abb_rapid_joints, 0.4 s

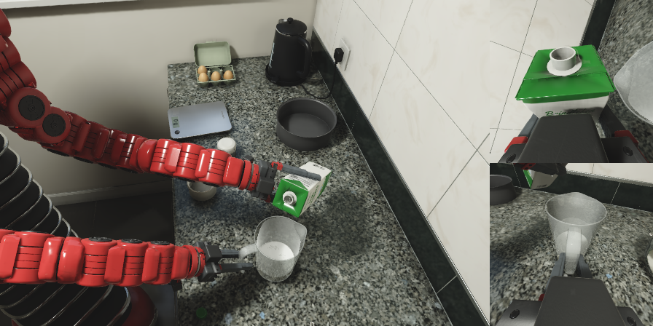R joints 3 18 -21 2 12 -7 -44, 662 297 85, 45 68 -57, 83 -55 0, 22. L joints 9 7 15 22 -3 -13 -29, 721 480 213, 83 49 -27, 4 -54 -84, 67. Torso joints 869. Camera 879 -21 891, -37 54 -75, 81 58 1
T_ROB_R: MoveAbsJ [3.3,17.8,-21.1,2.2,11.7,-7.2,-43.6], vmax, fine, tool0;
T_ROB_R: g_MoveTo 21.9;
T_ROB_L: MoveAbsJ [8.5,6.9,15.0,21.7,-3.0,-13.1,-29.3], vmax, fine, tool0;
T_ROB_L: g_MoveTo 66.7;
Set_torso [869.3];

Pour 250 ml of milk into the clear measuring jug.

T_ROB_R: MoveAbsJ [3.5,17.8,-21.2,2.3,11.6,-7.2,-43.6], vmax, fine, tool0;
T_ROB_R: g_MoveTo 18.8;
T_ROB_L: MoveAbsJ [8.5,6.9,15.0,21.8,-3.4,-13.1,-29.3], vmax, fine, tool0;
T_ROB_L: g_MoveTo 56.9;
